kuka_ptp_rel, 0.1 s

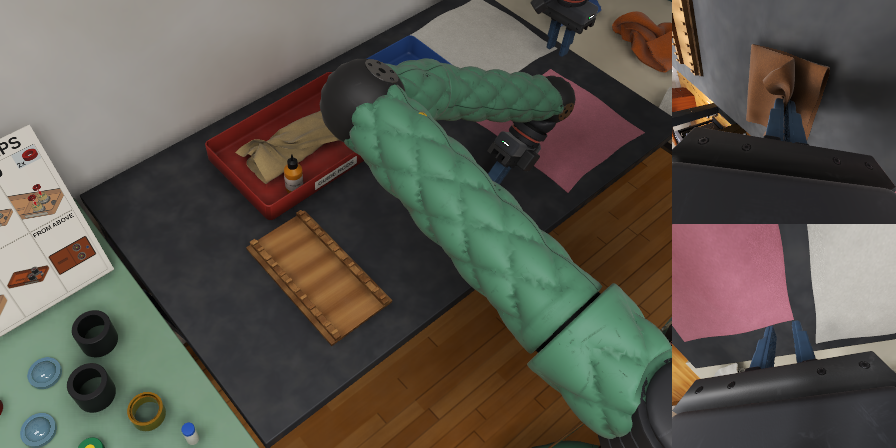R joints 96 65 -104 101 92 -83 -54, 755 -460 86, -4 0 -100, 100 0 -4, 24. L joints 99 3 -118 103 98 -99 97, 594 -85 27, 0 61 -79, 0 -79 -61, 4. Torso joints 675. Base. Camera 106 683 1091, 46 -37 -81, -62 -78 0

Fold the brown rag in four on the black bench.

L: PTP_REL {A1 0.07, A2 0.01, A3 0.08, A4 0.01, A5 0.08, A6 -0.07, A7 -0.02}
L: GRIP(19.7)
